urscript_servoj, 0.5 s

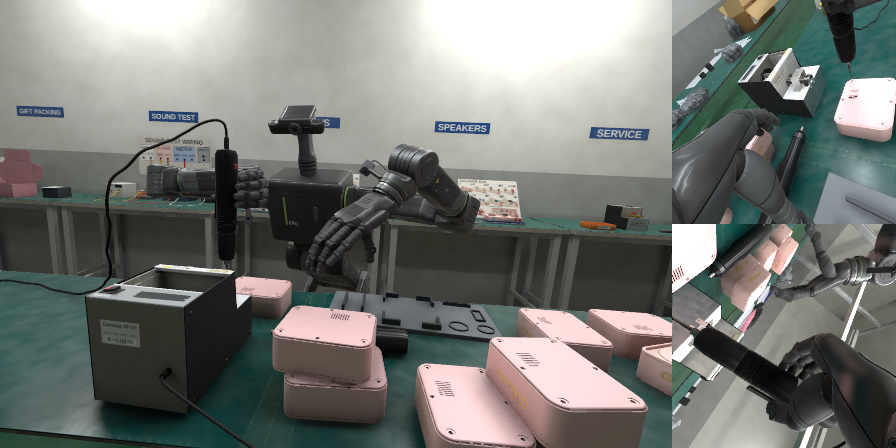R joints 116 24 -86 112 17 -59 -7, 632 48 232, 99 -11 -7, 10 99 -3, 41, tips 15 20 124, 21 76 125, 5 76 125, -13 76 121, -27 73 109. L joints 108 58 -67 85 102 -72 -6, 621 285 134, -2 -18 -98, -82 57 -8, 96, tips 15 22 118, 21 -115 119, 4 -116 120, -13 -116 117, -29 -113 96. Torso joints 100. Base. Camera 1165 436 303, -94 -29 -17, -30 95 5
servoj([2.0201, 0.4155, -1.4948, 1.9597, 0.2975, -1.0237, -0.1170]) # right
rq_move(147) # right
set_thumb([0.015, 0.020, 0.124]) # right
set_index([0.021, 0.076, 0.125]) # right
set_middle([0.005, 0.076, 0.125]) # right
set_ring([-0.013, 0.076, 0.121]) # right
set_little([-0.027, 0.073, 0.109]) # right
servoj([1.8783, 1.0204, -1.1769, 1.4753, 1.7738, -1.2549, -0.1056]) # left
rq_move(0) # left
set_thumb([0.015, 0.022, 0.118]) # left
set_index([0.021, -0.115, 0.119]) # left
set_middle([0.004, -0.116, 0.120]) # left
set_ring([-0.013, -0.116, 0.117]) # left
set_little([-0.029, -0.113, 0.096]) # left
set_torso([0.100])
set_base([0.000, 0.000, 0.0000])

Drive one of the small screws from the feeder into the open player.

servoj([2.0112, 0.4165, -1.4965, 1.9628, 0.2857, -1.0246, -0.1139]) # right
rq_move(187) # right
set_thumb([0.014, 0.041, 0.119]) # right
set_index([0.021, 0.063, 0.123]) # right
set_middle([0.004, 0.072, 0.124]) # right
set_ring([-0.013, 0.072, 0.120]) # right
set_little([-0.028, 0.073, 0.109]) # right
set_thumb([0.015, 0.021, 0.118]) # left
set_index([0.021, -0.114, 0.119]) # left
set_ring([-0.013, -0.115, 0.117]) # left
set_little([-0.028, -0.114, 0.095]) # left
set_base([0.000, 0.000, -0.0002])
